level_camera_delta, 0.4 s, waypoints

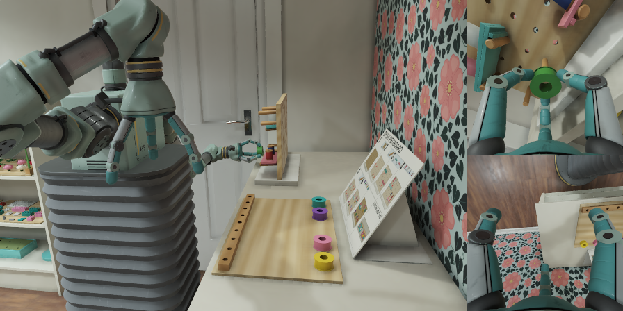R -149 179 619, 0 100 0, 72 0 70, 142, tips 0 -82 147, 71 41 147, -71 41 147. L 102 451 1707, 98 -5 -21, -15 52 -84, 43, tips 0 30 146, 25 -14 146, -26 -14 146. Base. Camera 530, -1 26 96, 100 5 0

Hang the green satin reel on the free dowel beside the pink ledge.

R500500500500500500500t500500500i500500500 L512498495501499501485t500489496i487508494m513509495 B500500500
